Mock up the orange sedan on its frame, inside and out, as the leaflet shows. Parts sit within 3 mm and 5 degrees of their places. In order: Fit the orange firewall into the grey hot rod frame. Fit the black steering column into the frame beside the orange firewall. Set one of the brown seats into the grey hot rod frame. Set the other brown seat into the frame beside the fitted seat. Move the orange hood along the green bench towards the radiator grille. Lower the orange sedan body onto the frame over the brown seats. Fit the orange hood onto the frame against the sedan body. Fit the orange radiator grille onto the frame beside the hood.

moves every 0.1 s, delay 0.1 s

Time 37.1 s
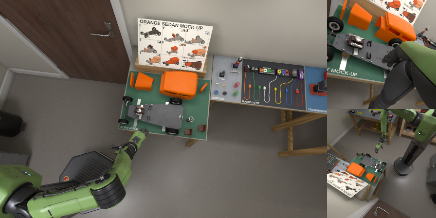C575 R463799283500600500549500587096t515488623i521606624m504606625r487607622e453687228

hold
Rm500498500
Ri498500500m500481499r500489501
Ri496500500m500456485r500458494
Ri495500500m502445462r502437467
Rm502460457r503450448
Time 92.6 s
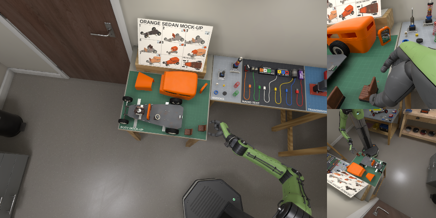C575 R571826304431570514517496599034t515513624i515581625m506543574r490540566e661786230

R484521503
R486518502
R490514502500499500500
R494509502
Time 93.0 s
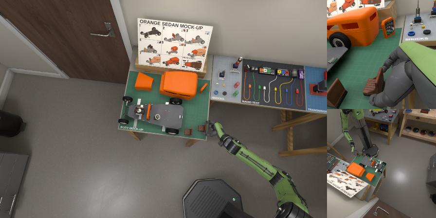C575 R565834305430571513516498599034t515513624i515581625m506543574r490540566e651793227

hold
hold
hold
Rt500505500i500495500
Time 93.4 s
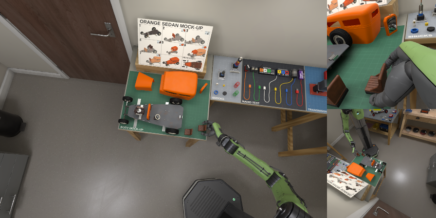C575 R563837305430571513516497599034t515513624i515581625m506543574r490540566e648794226

hold
Rt500505500i500495500
Rt500504500i500496500
Rt500504500i500496500
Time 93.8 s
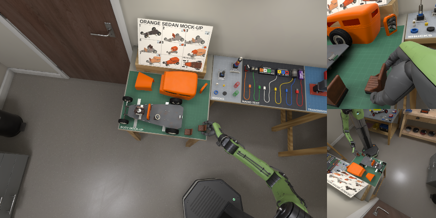C575 R563837305430571513516498599026t515518624i515575625m506543574r490540566e648794226

Rt500504500i500496500
Rt500504500i500496500
Rt500504500i500496500
Rt500504499m500500499r500500499
Rt500509498i501491498m500500497r500500497
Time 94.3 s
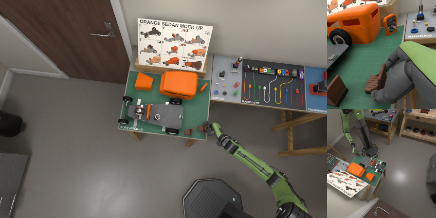C575 R563837305430571513516497599021t515522625i515572626m506543574r490540566e648794226

Rt500513497i501486497
Rt501513497m500500497r500500497
Rt501514497i501486497m500500497r500500497
Rm500500497r500500497
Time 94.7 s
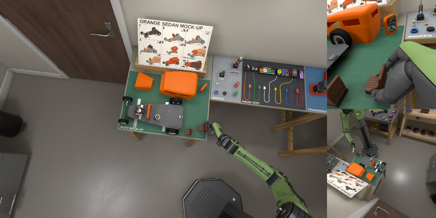C575 R563837305430571513516497599019t515523624i515571625m506543571r490540563e648794226

Rm500500497r500500497
hold
Rm500500497r500501497
hold
Rm500500497r500501498
hold
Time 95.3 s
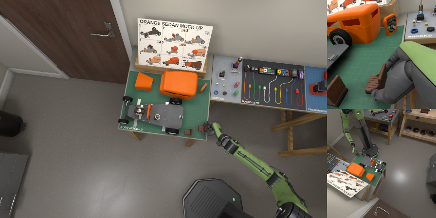C575 R563837305430571513516497599019t515523624i515571625m506543565r490541558e648794226

Rm500501498r500501499
R500495499
R499485499
R499476508501502500500
R499474522502505499500
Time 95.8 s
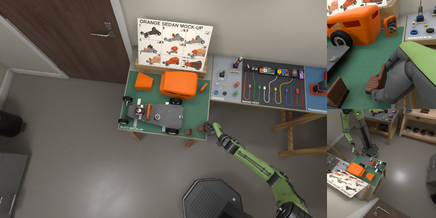C575 R563832305430571514516497599020t515523624i515571625m506544563r490542556e650793228

R498477535502507499500
R498483543502508499500
R498487547501509499500
R499488548500509499500
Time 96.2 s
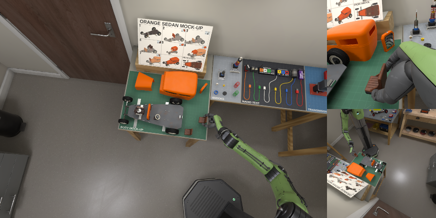C575 R563824321433571522526494596020t515523624i515571625m506544563r490542556e642790238

R500489546500508500500
R500490542501507500500
R500493531501505500500
R501496515
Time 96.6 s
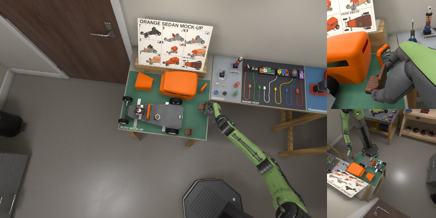C575 R562820338436571529536494593020t515523624i515571625m506544563r490542556e634788245

hold
hold
hold
hold
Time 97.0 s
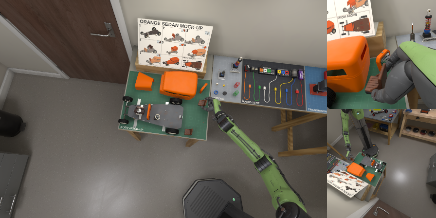C575 R563819342437571531538494592020t515523624i515571625m506544563r490542556e632787247

B500500501
B500500510
B500500527
R498499499 B500500545
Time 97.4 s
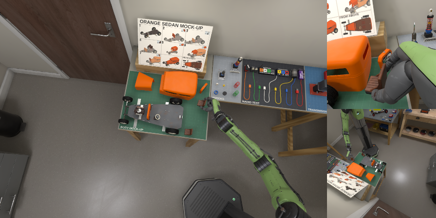C575 R557819340436571529535494594020t515523624i515571625m506544563r490542556e629787248

R496500499500500500500 B500500557
B500500563
B500500562
B500500554
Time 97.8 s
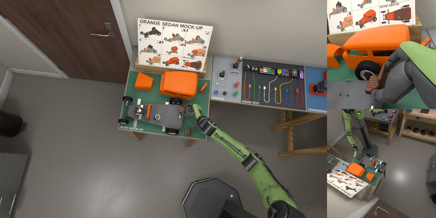C575 R527820330432571518520494598020t515523624i515571625m506544563r490542556e616787250

R501499500 B500500540
B500500523
R502499500
R503500501
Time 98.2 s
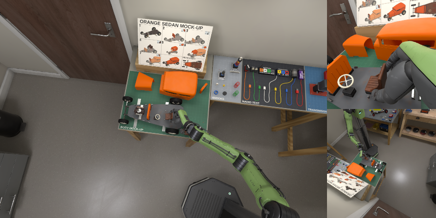C575 R509819321430571511509494599020t515523624i515571625m506544563r490542556e604787250

hold
hold
R499500499
hold
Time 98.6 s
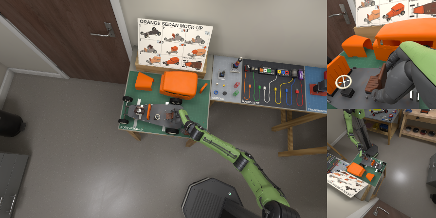C575 R511819321430571511510494599020t515523624i515571625m506544563r490542556e604787251

hold
hold
R496497517500503501500
R492497532499506501500
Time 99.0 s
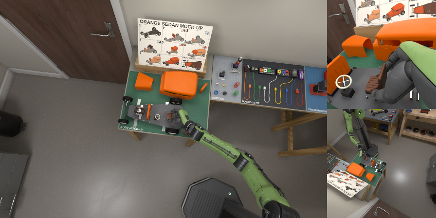C575 R510819324430570512511494599020t515523624i515571625m506544563r490542556e602786251

R492508529498505501500
R496520517498502501500t500514497m500501499r500501499
R500516507
hold
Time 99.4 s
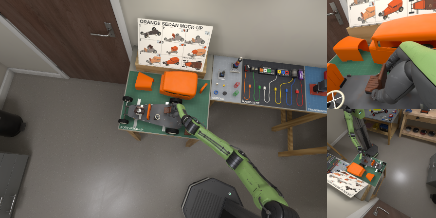C575 R508824332430570514516497599020t514523624i515571625m506545562r490543556e594783253

hold
hold
hold
hold
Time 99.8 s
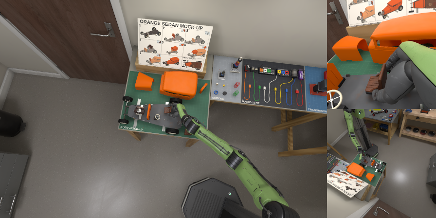C575 R508824332430570514516496599020t514523624i515571625m506545562r490543556e594783253

R500500501
hold
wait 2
R500500500499501500500
R500501500498501501500
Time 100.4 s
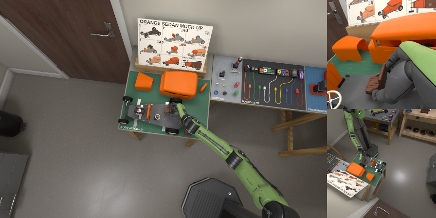C575 R508824333430570514516496599020t514523624i515571625m506545562r490543555e594783253

R500502499499501501500
hold
R500502500
R500503500
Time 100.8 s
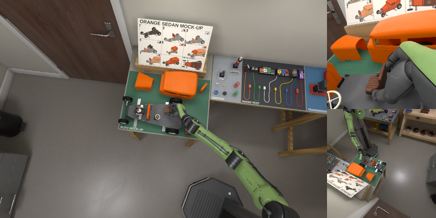C575 R508825333429569514517498599020t514523624i515571625m506545562r490543555e593783253

R500504500
R500504500499500500500
R500504500
R500504500
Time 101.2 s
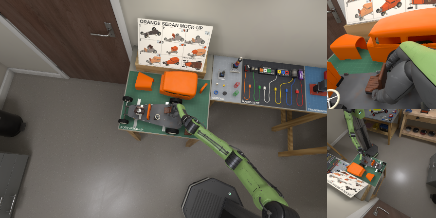C575 R508827333429570513517499599020t514523624i515571625m506545562r490543555e592783253

hold
R500501500
hold
hold
Rt501507499i501493499
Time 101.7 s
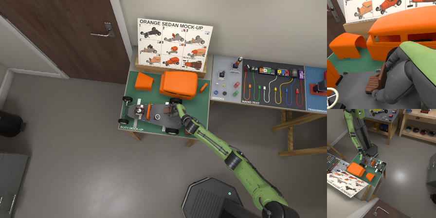C575 R508827333429569513517499599021t514522624i515571625m506545562r490543555e592783253

Rt500499500i500499500
Rt500498500i500501500
Rt500498500i500503500
Rt500497500i500504500
hold
Rm500499502r500499502
Rm500499506r500498506
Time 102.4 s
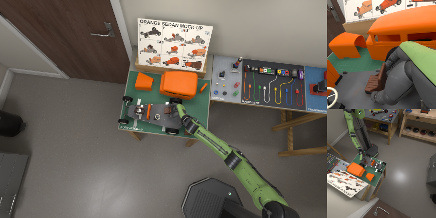C575 R508828333429570513517499599027t514519624i515575625m506545562r490543555e592783253

Rm500500507r500497507
Rm500500506r500498506
Rm500500505r500499504
Rm500499505r500500503
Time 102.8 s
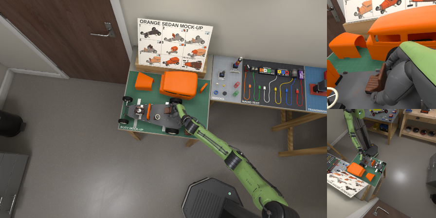C575 R508828333429570513517499599027t514518624i515576625m506545569r490540563e592783253

R502497500t501499500
R505493499501500500500
R510487497502500500500
R514481495503500499500
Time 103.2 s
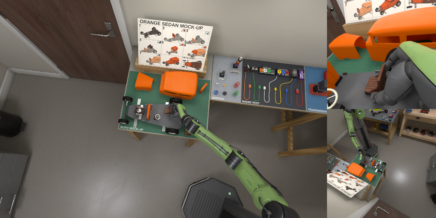C575 R509826333429570514517498599027t515518624i515576625m506543574r490540565e594783253

R516480492505498495500
R514481488508494491500
R512483486509491488500
R511486485510490487500
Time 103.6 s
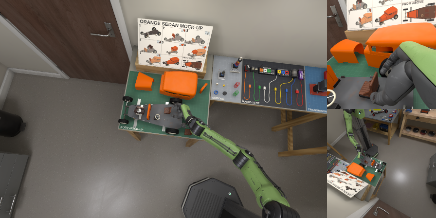C575 R515818329434573516513490599027t515517624i515576625m506543574r490540566e605784254

R510488485510489487500
R509489485510489487500
R508490485510490487500
R507491485509490487500
